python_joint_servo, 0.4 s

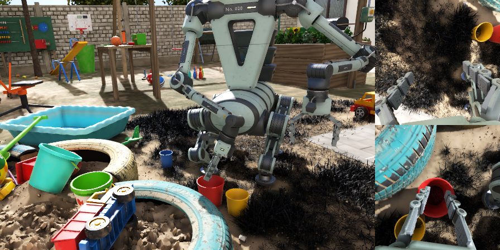R joints 29 6 -76 69 16 -93 143, 424 -53 136, 9 -41 -91, -98 -22 0, 40. L joints 3 52 -23 113 49 -90 32, 406 320 301, 0 0 -100, 0 -100 0, 116. Torso joints 18. Camera 1392 288 659, -87 -39 -29, -39 92 -4
right.servo_j([0.506, 0.113, -1.326, 1.206, 0.276, -1.627, 2.501])
right.gripper.move(0.040)
left.servo_j([0.061, 0.915, -0.406, 1.972, 0.850, -1.572, 0.561])
left.gripper.move(0.116)
torso.move(0.018)

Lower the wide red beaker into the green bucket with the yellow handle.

right.servo_j([0.526, 0.094, -1.388, 1.120, 0.317, -1.552, 2.529])
